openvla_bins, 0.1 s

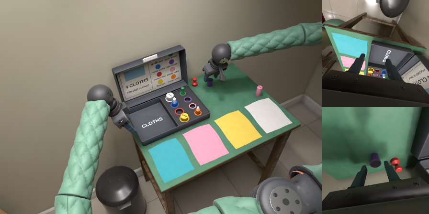R 259 -153 1339, -6 41 91, -91 36 -22, 50. L -125 71 1046, 40 51 76, -41 -65 64, 59. Camera 959, -9 -67 -73

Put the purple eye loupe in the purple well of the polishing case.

128 131 131 128 128 128 115 128 128 128 128 128 128 137
